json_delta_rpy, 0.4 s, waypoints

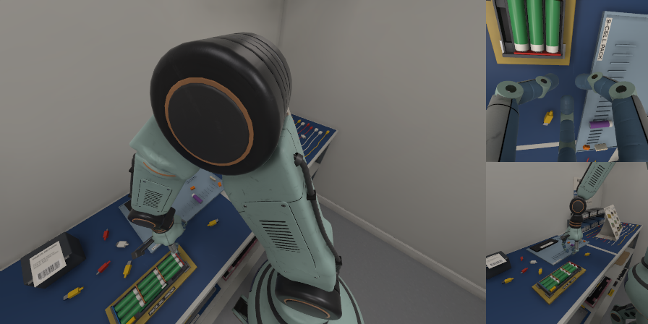R 352 144 87, 14 0 -99, 90 -42 13, 24, tips 0 -20 147, 17 10 146, -17 10 146. Base. Camera 26 149 680, 47 -53 -70, -75 -66 0

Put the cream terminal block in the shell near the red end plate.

{"arm": {"position": {"x": 56.4, "y": -110.4, "z": 0.9}, "rotation": {"roll": 1.4, "pitch": 3.0, "yaw": -23.3}, "index": {"index_x": 0.1, "index_y": 0.0, "index_z": 0.0}, "middle": {"middle_x": 0.6, "middle_y": -0.5, "middle_z": 0.0}}, "base": {"forward": 0.0, "left": -0.4, "turn_left": 0.0}}
